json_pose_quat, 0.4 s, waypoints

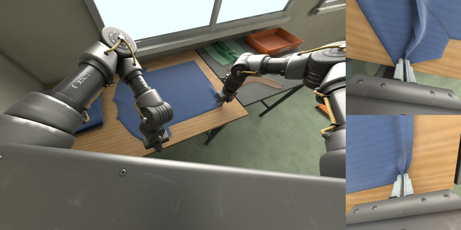R 569 -250 14, 1 0 -100, 46 -89 1, 5. L 271 99 14, 0 0 -100, 47 -88 0, 4. Base. Head 6 60. Camera 115 7 618, 50 5 -87, 10 -99 0
{"right": {"position": [0.569, -0.250, 0.014], "rotation": [0.003, 0.971, 0.239, 0.005], "gripper": 0.005}, "left": {"position": [0.271, 0.099, 0.014], "rotation": [0.001, -0.971, -0.240, -0.002], "gripper": 0.004}, "base": [0.000, 0.000, 0.000], "head": [0.100, 1.051]}

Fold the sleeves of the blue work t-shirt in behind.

{"right": {"position": [0.569, -0.248, 0.016], "rotation": [0.001, 0.971, 0.240, 0.002], "gripper": 0.006}, "left": {"position": [0.274, 0.101, 0.018], "rotation": [0.002, -0.971, -0.240, -0.002], "gripper": 0.006}, "head": [0.098, 1.051]}
